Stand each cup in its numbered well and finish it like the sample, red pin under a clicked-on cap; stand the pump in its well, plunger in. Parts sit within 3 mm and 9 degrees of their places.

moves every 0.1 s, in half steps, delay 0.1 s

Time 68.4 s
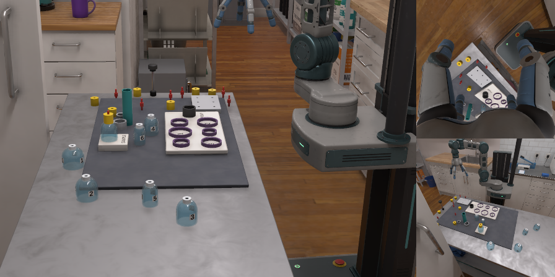C523 R528624795500600500516500401160t500407658i593500658m500593658r407500658e579568748

hold
R500494500
R500482500e500482500
R500464500e500464500
R500448500e500454500
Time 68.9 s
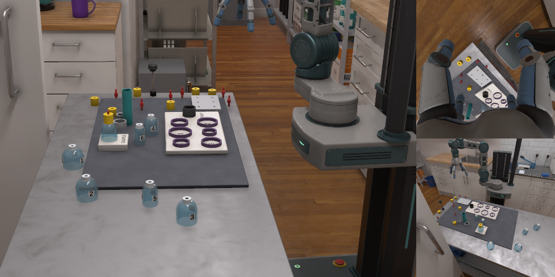C523 R528621795500600500516500401160t500407658i593500658m500593658r407500658e579565748

R500442500e502454498
R500446498e502454498
R500450500e500454498
R500456500e498454502
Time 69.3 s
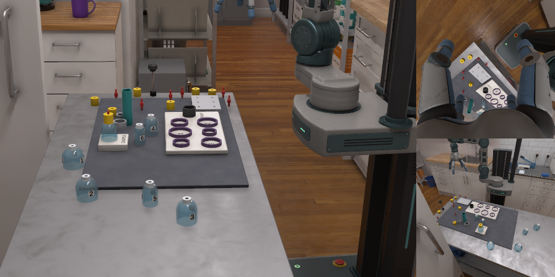C523 R528611795500600501516501401160t500407658i593500658m500593658r407500658e580557748

R500470500e497460504
hold
R500498500
hold
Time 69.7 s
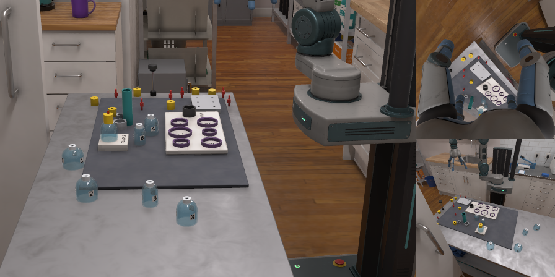C523 R528605795500600500516500401160t500407658i593500658m500593658r407500658e579549748

hold
hold
B501500498
B508500487
B517500473
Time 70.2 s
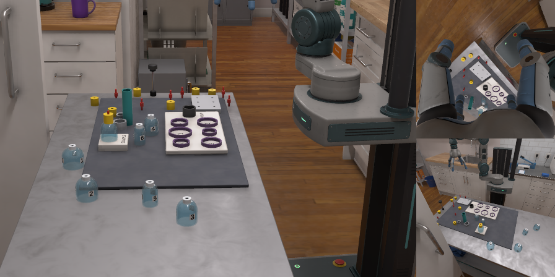C523 R528605795500600500516500401160t500407658i593500658m500593658r407500658e578549748

R496502501 B520499468
B513500477
hold
hold
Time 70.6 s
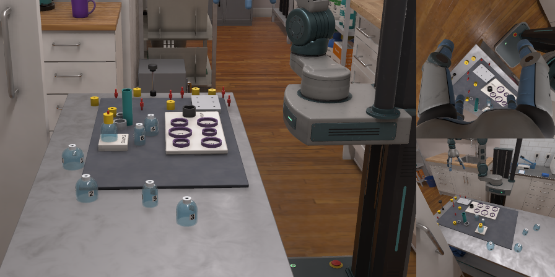C523 R528606800500600500508500400160t500407658i593500658m500593658r407500658e575549750

hold
hold
hold
hold
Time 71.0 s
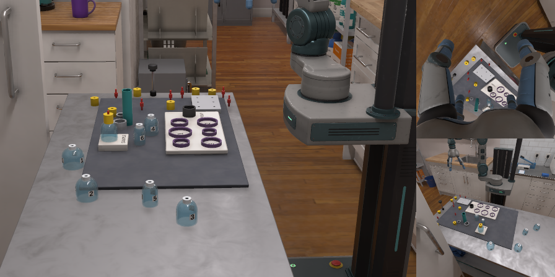C523 R528606800500600500508500400160t500407658i593500658m500593658r407500658e575549749

R486504484t500512500i488500500m500488500r512500500e487500468
R475510469500502500500e481502451
R457516442500504500500t500511500i489500500m500489500r511500500e484504454
R446516428500508500500t500510499i490500499m500490499r510500499
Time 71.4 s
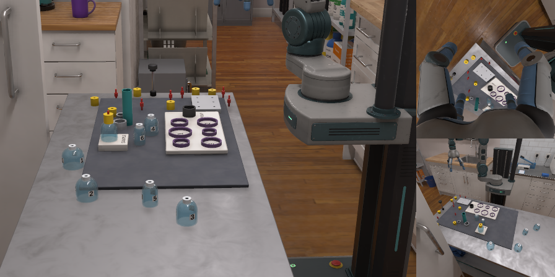C523 R526608797500600500508500400149t500416658i585500658m500585658r415500658e574550744

R438522419500510500500t500511500i490500500m500490500r510500500
R432528412500508500500t500511500i489500500m500489500r511500500
R430530413500508500500t500512500i489500500m500489500r511500500
R433530414498510502500t500511500i489500500m500489500r511500500
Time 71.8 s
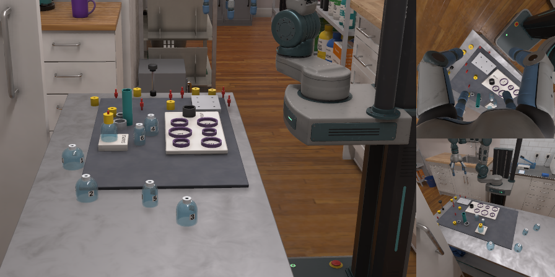C523 R511613779500600500501500400122t500430658i572500658m500571658r429500658e570550737

R433530414498512502500t500511500i489500500m500489500r511500500
R433528414498512502500t500512500i489500500m500489500r511500500
R433528414498512500500t500510500i489500500m500489500r511500500
R433530414498512500500t500505500i490500500m500490500r510500500
